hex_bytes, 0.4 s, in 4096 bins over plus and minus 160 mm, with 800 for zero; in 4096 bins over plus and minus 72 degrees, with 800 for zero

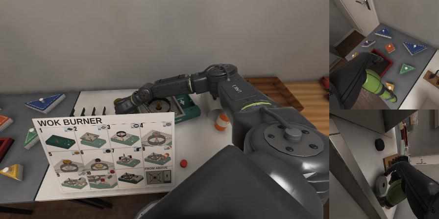R -209 598 457, -30 84 44, -83 -1 -56, 45, tips 15 6 124, 15 89 125, 6 43 74, -10 40 66, -21 39 59. L -614 294 208, 35 91 21, 88 -25 -40, 96, tips 15 12 123, 21 -106 124, 4 -106 125, -13 -107 122, -28 -104 102. Base. Head -36 51. Camera 614, 0 78 63, 100 0 0

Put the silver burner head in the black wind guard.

8008008008008008009FE7F88577FE7FD7B3800800800800800800800800800800800800800800800800000800800800800800800800800800800800800800800800800800800800800
